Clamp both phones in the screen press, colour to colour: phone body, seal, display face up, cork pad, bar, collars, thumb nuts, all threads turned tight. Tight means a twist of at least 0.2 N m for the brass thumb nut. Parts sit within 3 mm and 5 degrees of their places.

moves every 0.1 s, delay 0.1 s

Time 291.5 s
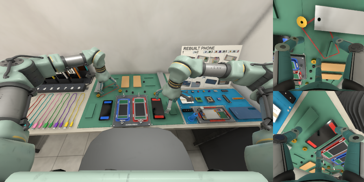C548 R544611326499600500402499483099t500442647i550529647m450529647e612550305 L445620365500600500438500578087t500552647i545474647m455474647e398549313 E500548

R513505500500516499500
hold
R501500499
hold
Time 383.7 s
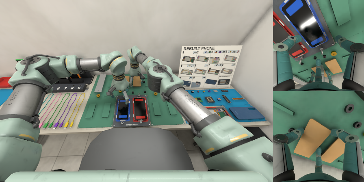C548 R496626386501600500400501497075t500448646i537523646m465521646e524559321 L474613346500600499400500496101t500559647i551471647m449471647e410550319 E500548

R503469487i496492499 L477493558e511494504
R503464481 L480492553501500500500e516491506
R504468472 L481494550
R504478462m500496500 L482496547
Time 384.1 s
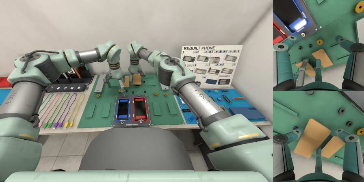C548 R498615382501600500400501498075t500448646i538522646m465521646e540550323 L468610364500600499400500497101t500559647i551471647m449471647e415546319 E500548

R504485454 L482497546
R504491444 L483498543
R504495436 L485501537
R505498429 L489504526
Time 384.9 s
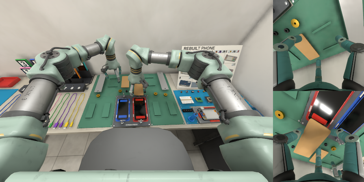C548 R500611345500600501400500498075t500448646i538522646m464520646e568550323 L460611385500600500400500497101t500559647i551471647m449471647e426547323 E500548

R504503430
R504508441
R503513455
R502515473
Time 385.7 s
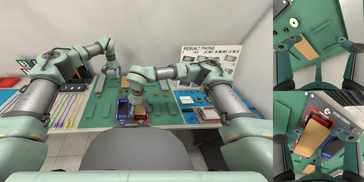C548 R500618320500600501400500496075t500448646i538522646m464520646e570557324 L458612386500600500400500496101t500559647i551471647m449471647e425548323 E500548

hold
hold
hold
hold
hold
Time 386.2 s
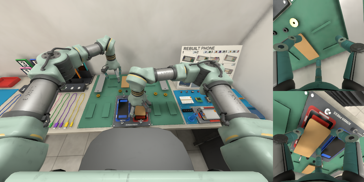C548 R500618320500600500400500496075t500448646i538522646m464520646e569557324 L458612386500600500400500496101t500559647i551471647m449471647e425548323 E500548

hold
hold
L501498497
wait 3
R501499499 L501499499
R501503497500499500500i496494499m500496500 L506499499
R502507496500497500500 L515499499
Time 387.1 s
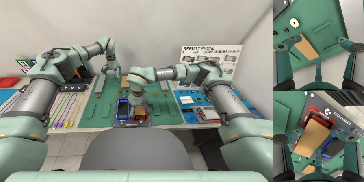C548 R500618320500600500400500496075t500448646i538522646m464520646e570558324 L458612386500600500400500496101t500559647i551471647m449471647e425548323 E500548

R502510495 L529498499
R502509497 L542498500
R501506498500499500500 L550500500
L551503500
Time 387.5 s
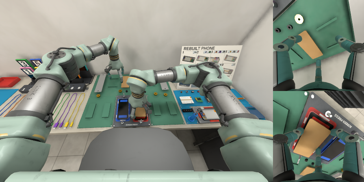C548 R501621319501600500400501493075t500448646i538522646m464520646e570560324 L467612386500600500400500496101t500559647i551471647m449471647e434549325 E500548

L540507499
L527510499
L513510498
L505508498
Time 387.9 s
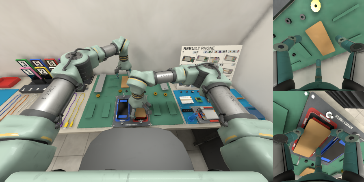C548 R500622319500600500400500493075t500448646i537522646m464520646e569560324 L479615387500600500400500496101t500559647i551471647m449471647e444551326 E500548

L501505498
hold
hold
hold
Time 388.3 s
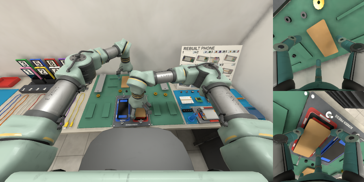C548 R500622319501600500400501493075t500448646i537522646m464520646e570560324 L480617387500600500400500496101t500559647i551471647m449471647e445552326 E500548

hold
hold
L499499498
R499500499
hold
L499499497
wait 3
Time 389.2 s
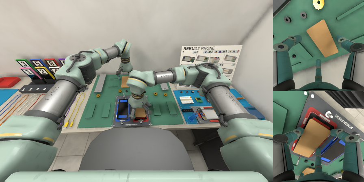C548 R500622320500600500400500493075t500448646i537522646m464520646e569560324 L480617387500600500400500496101t500559647i551471647m449471647e444552326 E500548

Rt500506500i497495500m501498500
Rt500502500i499498500m500499500
Rt500499500i501500500m499500500
Rt500498500i502501500m498501500
Rt500497500i503502500m496502500
Rt500496500i505502500m495503500
Rt500491500i515508500m484510500
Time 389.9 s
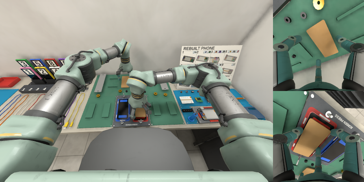C548 R500622320500600500400500493080t500444646i538523646m462521646e569560324 L480617387500600500400500496101t500559647i551471647m449471647e444552326 E500548

Rt500494500i516509500m483511500
Rt500499500i516508500m484511499
Rt500503500i505502500m496503500
R500497499i498499500m502499500 L499499498
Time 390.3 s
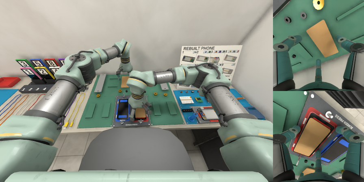C548 R500622320501600500400501493110t500438646i555532646m445532646e569560324 L480617387500600500400500496101t500559647i551471647m449471647e444552326 E500548

R500491499t500502500i496498500 L499504499
R501483501m503498500 L498510500
R506476508 L499517500
R513473518 L499521499
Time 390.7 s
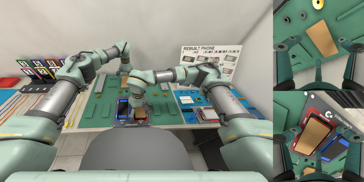C548 R500619320501600500400501493103t500441646i552530646m448530646e570557324 L480619387500600500400500496101t500559647i551471647m449471647e445554326 E500548

R523476531 L500519498
R531481543500501500500 L500514498
R537488551
R539493555 L500502498
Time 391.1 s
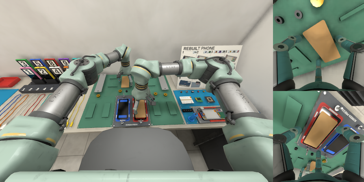C548 R507612330501600500400501493103t500441646i552530646m448530646e578551322 L480625387500600500400500496101t500559647i551471647m449471647e446557325 E500548

R539496556
R539498556500501500500
R539498556
R540499555
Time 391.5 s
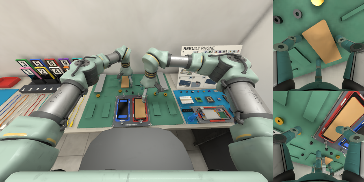C548 R520611348500600500400500494103t500441646i552530646m448530646e584549320 L480626387500600500400500496101t500559647i551471647m449471647e446557325 E500548

R539498556501501500500
R540499555
R539499555501501500500
R539500555501501500500
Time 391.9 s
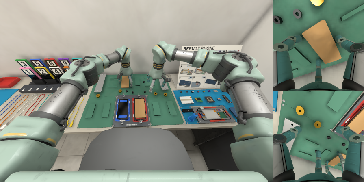C548 R534611365500600499400500496103t500441646i552530646m448530646e586547318 L482625386500600500400500497101t500559647i551471647m449471647e447557325 E500548

R537501554
R535504550501501500500
R529507540
R521510528
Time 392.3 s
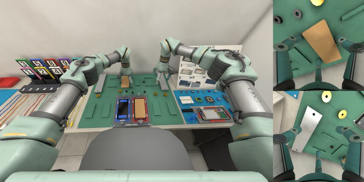C548 R546612382499600499400499497103t500441646i552530646m448530646e579548321 L482625386500600500400500497101t500559647i551471647m449471647e447557325 E500548

R512510515
R505509506
R501506500
R499503498
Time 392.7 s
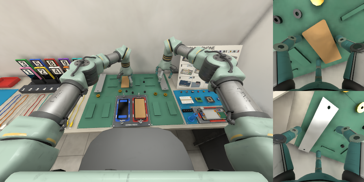C548 R551615388500600500400500497103t500441646i552530646m448530646e575551322 L482625386500600500400500497101t500559647i551471647m449471647e447556324 E500548

R499501498
hold
hold
hold
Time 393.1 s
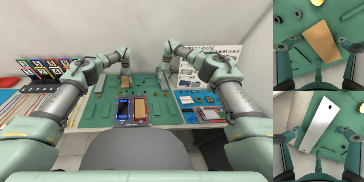C548 R550616388500600500400500497103t500441646i552530646m448530646e575551322 L482625386500600500400500497101t500559647i551471647m449471647e447556325 E500548

hold
hold
R499498497
R499497496
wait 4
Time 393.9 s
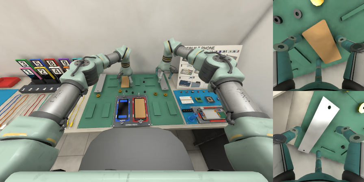C548 R550616388500600500400500497103t500441646i552530646m448530646e576551322 L482625386500600500400500497101t500559647i551471647m449471647e447557325 E500548

Rt500503500i496497500m504498500 Lt500489500i493504500m507504500
Lt500486500i490506500m510505500
Li490506500m510505500
Rt500499500i497499500m503498500 Lt500499500i490506500m510506500
Rt500504500i493496500m507496500 Lt500507500i502499500m510507500
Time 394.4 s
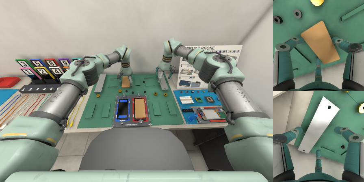C548 R550616388500600500400500497095t500444646i548527646m452528646e576551322 L482625386500600500400500497083t500549647i543475647m457474647e447557325 E500548

Rt500499500i498499500m502499500 Lt500497499i498502499m501502499
Rt500501500i501501500m498501500 Lt500490499i497503499m500502499
Li493504499
R500501499t500501500 L499494497t500490499i494506499m501503499
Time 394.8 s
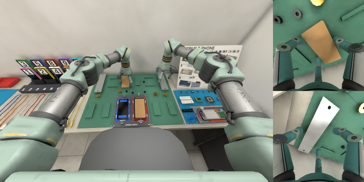C548 R550616388500600500400500497092t500444646i546526646m454527646e576551322 L482625386500600500400500497079t500550647i540475646m461476647e447557325 E500548

R500506502 L499487497t500492499
R500514502 L499475493i497508500m502504500
R500520502 L500463487
R500522499 L500461474
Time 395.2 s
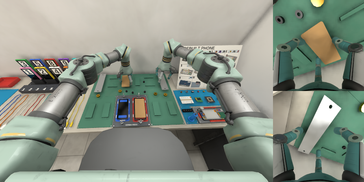C548 R550619389500600500400500497093t500445646i547527646m452527646e574553322 L482621386500600500400500497078t500549647i540475646m461476646e444553325 E500548

R500517498 L500467460
R500511497 L500479446i497508499
L500489435499500499500
L500495429
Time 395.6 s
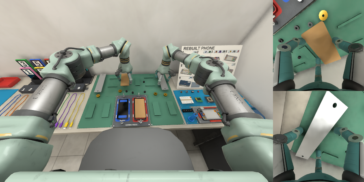C548 R551624389500600500400500497094t500445646i547527646m452527646e573556322 L482611374500600501400500497078t500550646i540476647m462477647e429546323 E500548

L501498427m500504499
L501499426
L502499426e475510493
L502500426e481509494
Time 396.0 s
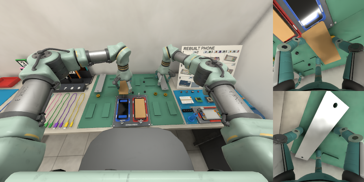C548 R551625389500600500400500497094t500445646i547527646m452527646e573556322 L482610351501600501400501497078t500550646i540476647m462477646e417547320 E500548

L502501427m499505500e485510495
L501505434e490512497
L500510446
L501514462
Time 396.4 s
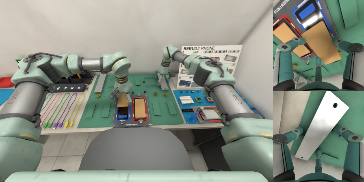C548 R549626390500600500400500496094t500445646i547527646m452527646e572557324 L481612330501600501400501496078t500550646i540476646m461478646e411551319 E500548

L501515478
L500513490
L500508497
L500504499
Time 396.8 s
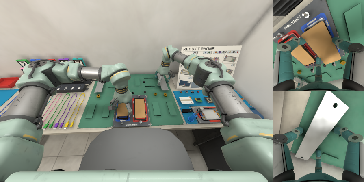C548 R549627391500600500400500496094t500445646i547527646m452527646e572558324 L481618323501600500400501496079t500550646i540476646m461478646e411556319 E500548

L500501499
R500498498
hold
hold
hold
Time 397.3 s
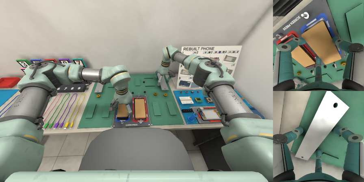C548 R549626391500600500400500496094t500445646i547527646m452527646e572558324 L481619323501600500400501496079t500550646i540476646m461478646e411556319 E500548

hold
hold
L500499500
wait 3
L500504499500501501500
L499508498500502501500
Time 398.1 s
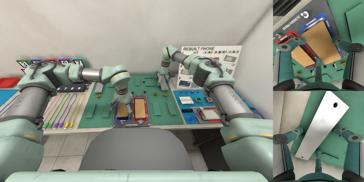C548 R549626391500600500400500496094t500445646i547527646m452527646e572558324 L481619323501600500400501496079t500550646i540476646m461478646e411556319 E500548

L499511498500502502500
L500510499
L500506499
L500503499
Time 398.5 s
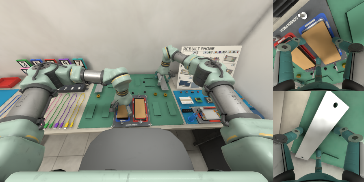C548 R549626391500600500400500496094t500445646i547527646m452527646e572558324 L481622323499600500400499498079t500550646i540476646m461478646e412558320 E500548

hold
hold
Rt500505500i496498500m504498500 Lt500494500i498505500m500503500
Rt500512500i489494500m511494500 Lt500498500i499502500m500501500
Rt500512500m511494500 Lt500501500i501500500m499500500
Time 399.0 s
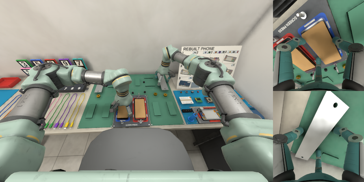C548 R549626391500600500400500496085t500450647i544525646m456526646e572558324 L481623323499600500400499498079t500551647i540476646m461478646e412558320 E500548

Rt500512500i490494500m511494500 Lt500502500i502499500m498499500
Rt500500501i490494500m510494500 Lt500503500i504498500m496498500
Rt500501500i500499500m504497500 Lt500503500i505498500m495497500
Rt500507499i494495499m505495499 Lt500508500i512494500m488493500
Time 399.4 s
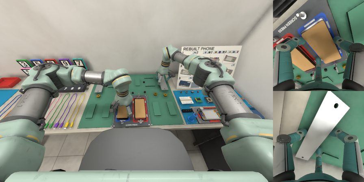C548 R549626391500600500400500496066t500455647i534520647m467520647e571558324 L481623323499600500400499498086t500554647i542475646m458476646e412558320 E500548

Rt500516497i490492497m510492497 Lt500505500i510495500m490494500
Rt500519495i484489494m515489494 Li506497500m494496500
Ri486489495m514489495
Rt500521495i487487495m513486495 L500497499
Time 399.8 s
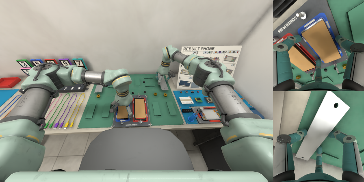C548 R549627391500600500400500496058t500458646i528520645m472520645e571558324 L481623323499600500400499498102t500559647i551470647m449471646e412558320 E500548

Rt500519495i490486496m510486496 L500491499
R500497498i491485496m509485496 L499482500
R499492497 L494473506
R497486494i492485496m507485496 L487469515
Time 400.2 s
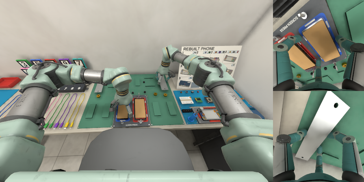C548 R551626389500600500400500497057t500457646i527519645m473519645e573557322 L482618323499600500400499499102t500559647i551470647m449470646e413555319 E500548

R489480484 L475474528
R481478472i487489495m513489495 L465482540
R471478458 L457491548
R464480449 L454495552
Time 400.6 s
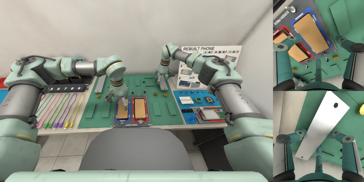C548 R546620383500600500400500497054t500457646i525520645m476518645e580553321 L473611334499600499400499499102t500559647i551470647m449470646e406549316 E500548

R460482443i490487495m509490496 L453498554501499499500
R458484441 L453498554
R458485441i493487496m507489496 L453499554
R458485441 L453498554
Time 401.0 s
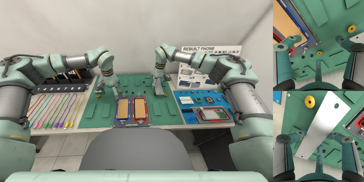C548 R531616366500600501400500497053t500457646i523519644m477519644e585551320 L457612352500600499400500497102t500559647i551470647m449470646e398548313 E500548

R458486441 L453498554
R458486441i493486496m506488496 L453498553
R458486441 L453499553
R458487442 L455500552
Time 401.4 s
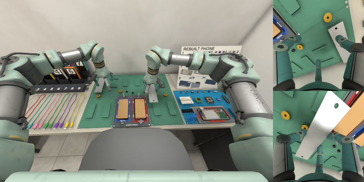C548 R518612348500600501400500497053t500456646i523519644m477519644e583549321 L442612370500600499400500497102t500559647i551470647m449470646e399547313 E500548

R458488442i494486496m506487496 L460504546
R460490443 L467507538501499500500
R465495450 L479511524
R472500459i494485496m505487496 L489512512
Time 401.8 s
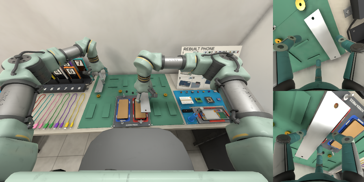C548 R506608329500600501400500497053t500456646i524519644m477518644e576548322 L432613383501600500400501497102t500559647i551470647m449470646e407548316 E500548

R482505474 L497510503501500501500
R491508485499500500500 L500506500
R498507494
R501505498i495485496m504487497
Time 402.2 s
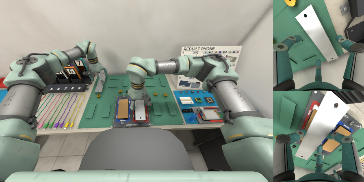C548 R500612324500600500400500496053t500456646i524518644m477518644e570552324 L429617385500600500400500497102t500559647i551470647m449470646e407551317 E500548

hold
L501499498
hold
hold
Ri496485496m503487497
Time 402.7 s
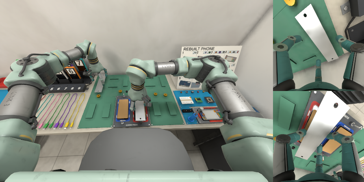C548 R500612324500600500400500496053t500456646i524518644m476518644e570553324 L429618385500600500400500497102t500559647i551470647m449470646e407551317 E500548

L501498498
R502499500 L502498498
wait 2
Rm502486497
R501498499 L501498498
Ri497485496
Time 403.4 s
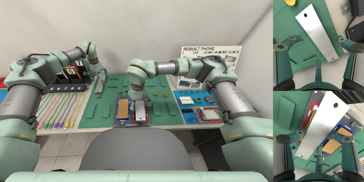C548 R500613324500600500400500496053t500455647i524518644m476517644e570553324 L430617385500600500400500497102t500559647i551470647m449470646e407551317 E500548

hold
R501498499501499500500 L501501498t500495500i498501500m503502500
R502499499502499499500 L501507498t500490500i491505500m510506500
R503502499503498499500 L501515498500499500500t500496500i498501500m503502500
R503506499t500522495i498485497m501487497 L501521498t500492500i491505500m509505500
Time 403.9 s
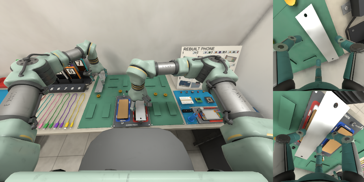C548 R501613324500600501400500496053t500455647i524517644m476517644e570552324 L430619384500600500400500497091t500553647i547473647m454474646e407552317 E500548

R502508499 L501521498t500503500i501499500m497498500
R501510499 L501517498t500503500
R500510499 L501510499
R500511499 Li502499500m498499500
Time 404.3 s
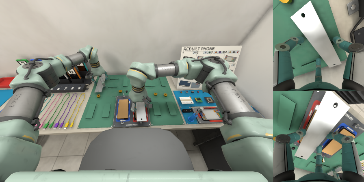C548 R501616324501600502400501495053t500455647i524517644m476517644e570554324 L430625384500600500400500496091t500554647i546473647m454473646e407556317 E500548

R501511499
R501512499 L501499498
R501509499
hold
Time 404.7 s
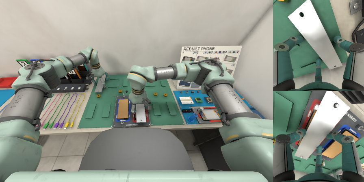C548 R501620324501600502400501495053t500455647i524517644m476517644e570557324 L430626384500600500400500496093t500555647i547472647m453472646e408557318 E500548

hold
hold
hold
R501500499t500511498i498495499m502495499
Rt500501500i500500501m501500500
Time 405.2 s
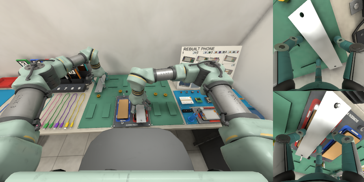C548 R501621324501600502400501495054t500455647i524517644m475517645e570558324 L430627384500600500400500496093t500555647i547472647m453472646e408557318 E500548

Rt500499500i501501500m499501500
Rt500497500i503500500m497501500
Rt500497500i504501500m496501500
Rt500492500i513505501m488505501
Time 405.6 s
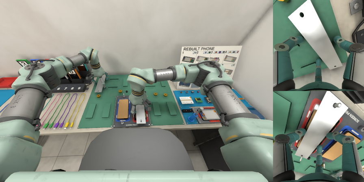C548 R501621324501600502400501495059t500452647i526519644m473519645e570558324 L430627384500600500400500496093t500555647i547472647m453472646e408557318 E500548

Rt500488500i524510501m481509501
Rt500493500i519508502m483508502
Rt500499500i511504501m488505501
Rt500503500
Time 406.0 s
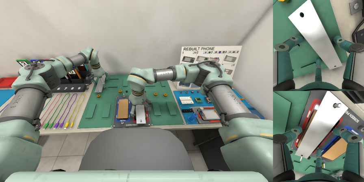C548 R501621324501600502400501495093t500442647i547528647m455527647e570558324 L430627384500600500400500496093t500555647i547472647m453472646e408557318 E500548

R501495499i501500500
R501487499
R501481499
R501479499
